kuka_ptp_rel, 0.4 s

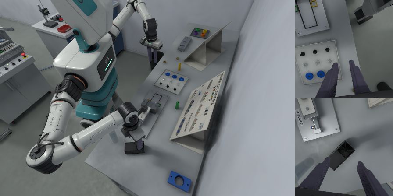R joints 107 73 -100 120 -82 94 -4, 374 -325 136, 0 0 -100, 78 -63 0, 71. L joints 137 57 -121 126 -67 87 -50, 349 257 195, 2 6 -100, -94 35 0, 29. Torso joints 380. Base. Camera 534 -619 872, -17 61 -77, 97 22 -4

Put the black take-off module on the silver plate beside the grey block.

R: PTP_REL {A1 -4.50, A2 1.86, A3 -3.26, A4 3.48, A5 -5.13, A6 -5.85, A7 32.14}
L: PTP_REL {A1 2.16, A2 2.51, A3 -2.54, A4 -4.06, A5 1.97, A6 2.57, A7 32.24}
SET_torso({t1 -0.8})
